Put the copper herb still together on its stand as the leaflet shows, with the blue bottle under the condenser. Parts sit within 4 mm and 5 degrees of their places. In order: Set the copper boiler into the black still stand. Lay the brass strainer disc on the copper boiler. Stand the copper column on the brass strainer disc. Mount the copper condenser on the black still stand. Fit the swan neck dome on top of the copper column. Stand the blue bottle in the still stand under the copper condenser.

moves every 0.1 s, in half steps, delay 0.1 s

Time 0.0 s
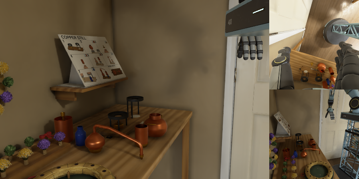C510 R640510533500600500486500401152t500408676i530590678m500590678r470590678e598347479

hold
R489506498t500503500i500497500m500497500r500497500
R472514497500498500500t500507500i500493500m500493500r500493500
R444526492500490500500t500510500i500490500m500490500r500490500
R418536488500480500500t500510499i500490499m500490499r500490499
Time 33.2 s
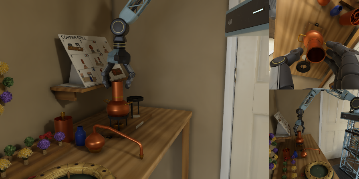C510 R479543531493600501401493514078t500451675i530547678m500553678r470546678e560390508

R498464499t500493500i500507500m500506500r500507500e516482496
R495452490t500490500i500510500m500510500r500510500
R489454479t500489500i500511500m500511500r500511500
R472464453503498499500t500488500i500511500m500511500r500512500
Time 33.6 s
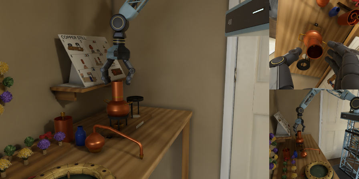C510 R478537530493600501401493514089t500445676i530553678m500558678r470553678e562387507

R453474427504496498500t500489500i500510500m500509500r500510500
R433484410507494497500m500505500e431476456
R423492411507494497500t500496500m500501500
R413504419507496497500m500499500
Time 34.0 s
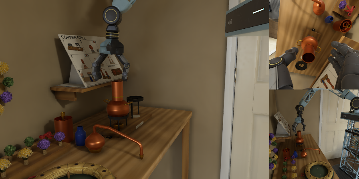C510 R468531515494600504401494510113t500432676i530566678m500569678r470565678e550380498

R406514431505498496500m500498500
R399526443507498497500m500498500
R396538456505498499500e409552473
R397546470505498499500e413566478
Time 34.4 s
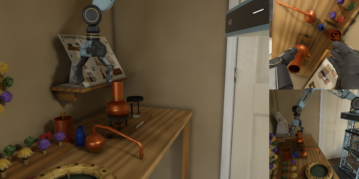C510 R451534503496600507400496509112t500432676i530566678m500568678r470566678e535384491

R398554483505498499500e416578480
R401562498507498500500e421586480
R405566510507496500500
R416570524
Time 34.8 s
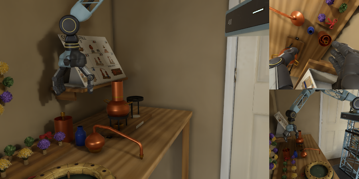C510 R430545500498599511400497508112t500432676i530566678m500567678r470566678e518399487

R427574531504496500500
R457568525
R480554514
R497530505502498504500
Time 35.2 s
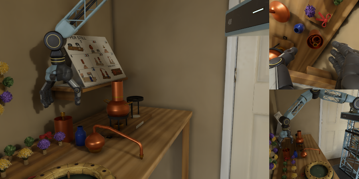C510 R415559504500599513400499505112t500432676i530566678m500567678r470566678e506419484

hold
hold
hold
hold
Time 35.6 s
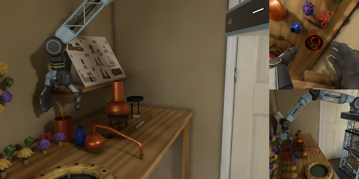C510 R415563505498599514400497504112t500432676i530566678m500567678r470566678e505422484

R502514501t500503500i500496500m500497500r500496500
R500530500t500505500i500495500m500495500r500495500
R500548500i500495500m500495500e493540503
R499554502m500496500
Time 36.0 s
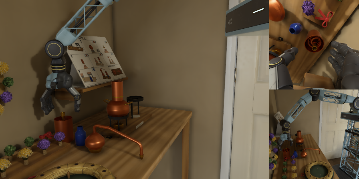C510 R415568505498599514400497504104t500435676i530562678m500563678r470562678e504426484

R502560501t500498500i500499500m500499500
R500558500t500503500i500497500m500497500r500496500
R501550498t500499500i500499500m500499500r500499500
R501538498t500502500m500499500r500499500
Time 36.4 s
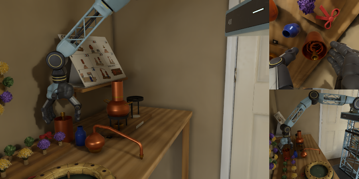C510 R415579505498599514400498504101t500436676i530560678m500561678r470560678e503433484

R500520500i500501500r500501500
R500508500
hold
hold
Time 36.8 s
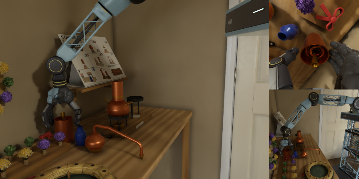C510 R415583505498599514400497504100t500437676i530560678m500561678r470560678e502437483

hold
R501502498t500504500i500496500m500496500r500496500
R500504496t500507500i500493500m500493500r500492500
Rt500510500i500490500m500490500r500489500
Rt500510500i500489500m500489500r500489500
Rt500508500i500488500m500488500r500489500
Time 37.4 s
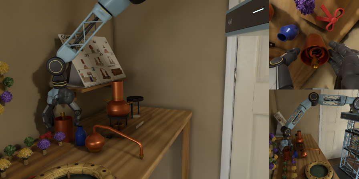C510 R415583504498599514400497504089t500442676i530554678m500554678r470553678e502437483

Rt500506500i500489500m500501500r500490500
Rt500498500i500495500m500502500r500495500
Rt500500499i500501500m500499500r500501500
Rt500510499i500496500m500493500r500497500
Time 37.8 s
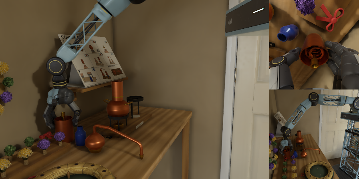C510 R415583504498599514400497504081t500447676i530543678m500552678r470542678e502437483

R500496500t500522497i500490499m500487499r500491499
R500480500t500529495i500486498m500484498r500486498
R500458500m500483498e509470508
R505426496500502500500t500529494i500484497m500480497r500486497e515442509
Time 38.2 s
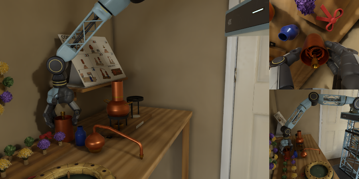C510 R415580504498599514400497504077t500450675i530542678m500550678r470540678e502435483

R512402491500504500500e522414506
R524392480500508500500e523396500
R534392471498512499500r500487498e527394498
R547398468498516499500e532392494
